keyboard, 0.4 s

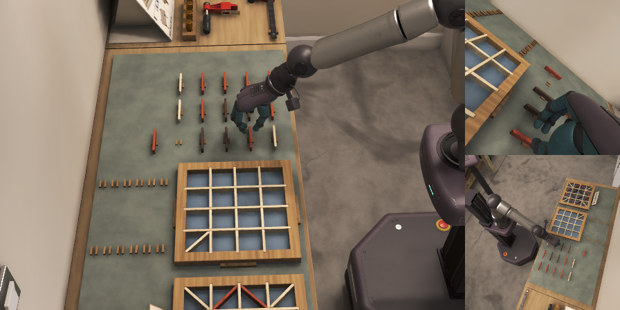R 24 1185 1084, -4 100 0, -100 -4 -2, 12, tips 15 33 124, 24 60 125, 6 61 125, -10 40 66, -22 40 59. Base. Camera 1254, -1 77 64, 100 2 0

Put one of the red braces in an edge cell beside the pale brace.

> f4 x1
